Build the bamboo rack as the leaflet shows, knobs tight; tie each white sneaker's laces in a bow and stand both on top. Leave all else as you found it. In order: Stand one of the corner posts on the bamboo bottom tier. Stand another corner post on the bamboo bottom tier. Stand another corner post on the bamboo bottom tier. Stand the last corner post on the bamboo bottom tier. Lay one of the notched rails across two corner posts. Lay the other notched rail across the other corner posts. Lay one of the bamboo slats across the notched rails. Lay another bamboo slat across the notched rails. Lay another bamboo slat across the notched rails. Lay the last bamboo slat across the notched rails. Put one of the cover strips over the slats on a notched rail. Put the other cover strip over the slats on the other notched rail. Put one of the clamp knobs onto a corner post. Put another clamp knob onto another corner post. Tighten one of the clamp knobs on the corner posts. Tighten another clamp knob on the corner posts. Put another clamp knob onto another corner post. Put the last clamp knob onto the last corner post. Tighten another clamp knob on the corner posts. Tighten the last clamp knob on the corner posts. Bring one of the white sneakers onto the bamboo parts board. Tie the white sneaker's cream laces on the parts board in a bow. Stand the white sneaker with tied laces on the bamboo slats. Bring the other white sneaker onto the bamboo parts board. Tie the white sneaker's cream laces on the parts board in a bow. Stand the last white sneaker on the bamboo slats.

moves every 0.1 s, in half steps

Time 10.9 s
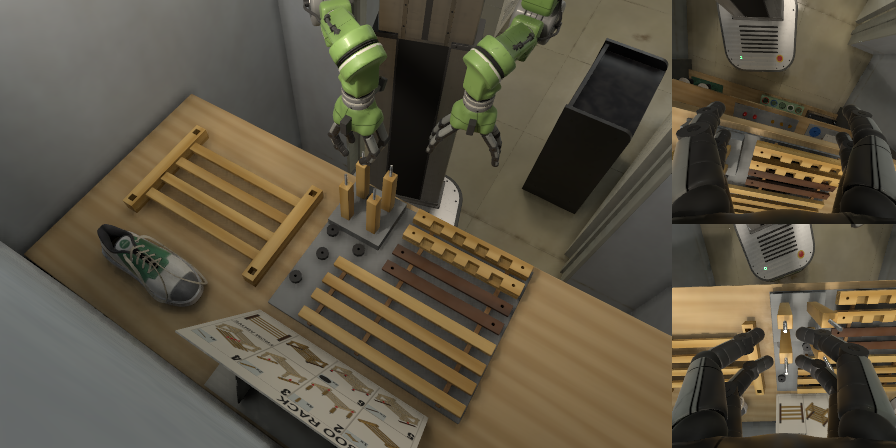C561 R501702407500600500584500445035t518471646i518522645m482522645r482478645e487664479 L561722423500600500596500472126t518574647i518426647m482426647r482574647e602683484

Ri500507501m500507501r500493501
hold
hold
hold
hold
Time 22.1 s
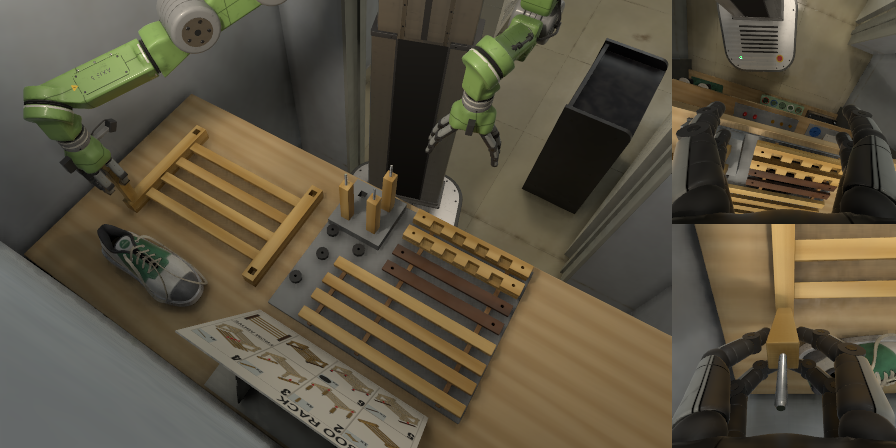C561 R357726406500600500585500447024t518480646i518520646m482509642r482491642e423646444 L561722423500600500596500472126t518574647i518426647m482426647r482574647e602683484

Rt500490500i500510500m500516503r500484503
Rt500493500m500517503r500483503
Ri500505501m500513503r500487503
Rt500499501m500507502r500493502
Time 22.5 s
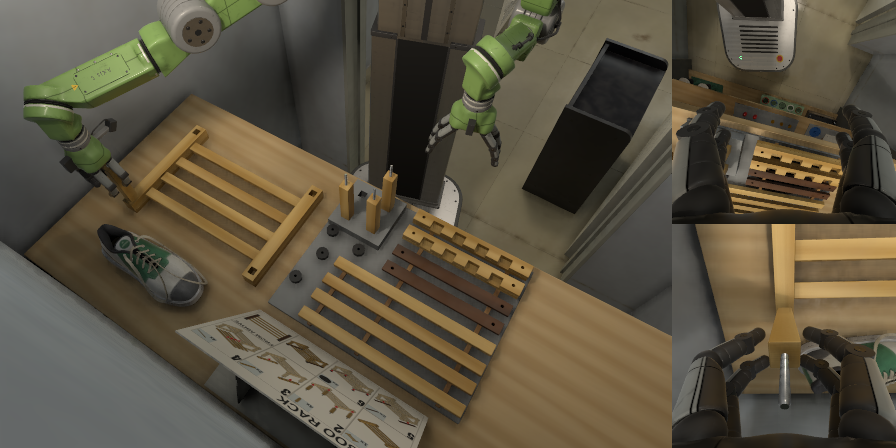C561 R357725406500600500585501447041t518472646i518529647m482526646r482474646e423647444 L561722423500600500596500472126t518574647i518426647m482426647r482574647e602683484

Rm500504501r500496501
Rt500499500
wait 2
R504490503
R503480501
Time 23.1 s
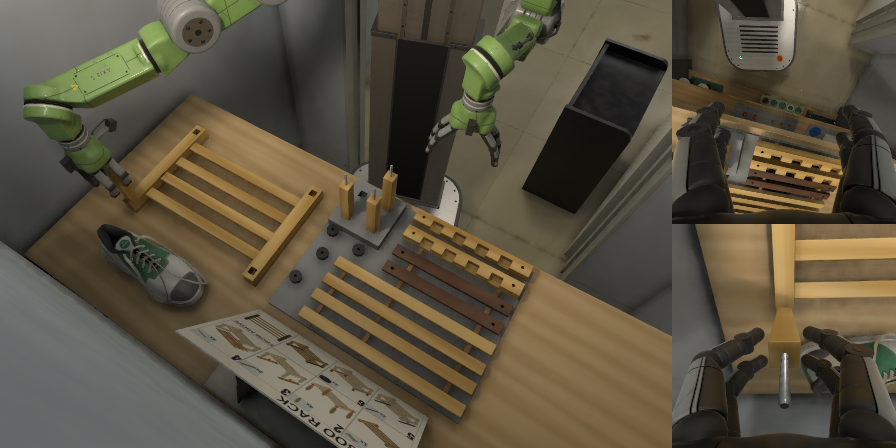C561 R357725406499600500585501447042t518471646i518529647m482528646r482471646e423647444 L561722423500600500596500472126t518574647i518426647m482426647r482574647e602683484

R503468501
R503458501
R504440503
R505426502e504474503
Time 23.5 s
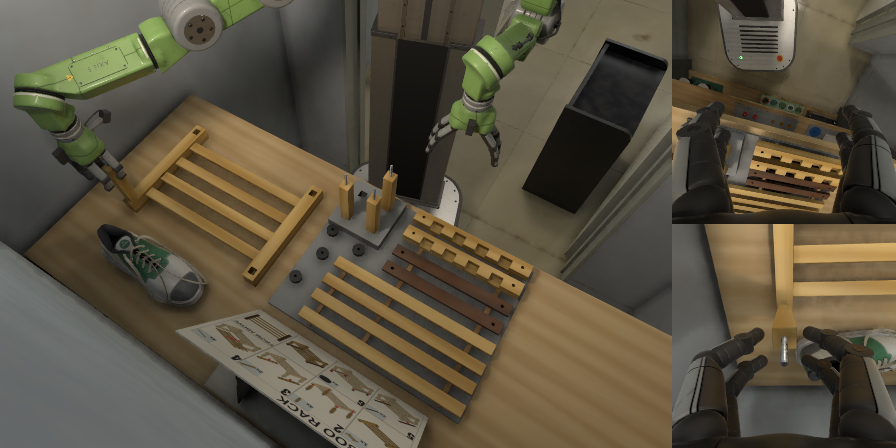C561 R357716406499600500585501447042t518471646i518529647m482529646r482471646e424645445 L561722423500600500596500472126t518574647i518426647m482426647r482574647e602683484

R512410501e507466501 Le500498500
R527408500e517470502 Le499502498
R562440497
R594476494
